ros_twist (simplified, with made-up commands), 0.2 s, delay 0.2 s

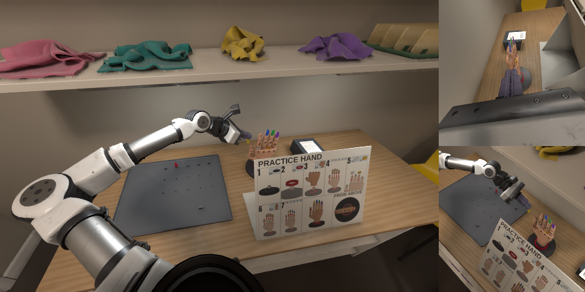R 714 -199 247, 20 -83 -52, -97 -25 3, 1. Base. Camera 252 -13 630, 73 -12 -67, -16 -99 0

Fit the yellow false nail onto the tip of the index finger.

twist: {linear: {x: -0.027, y: -0.109, z: 0.022}, angular: {x: 0.00, y: -0.01, z: -0.21}}
gripper: {position: 0.000}
cmd_vel: {linear: {x: 0.000, y: 0.000}, angular: {z: 0.00}}
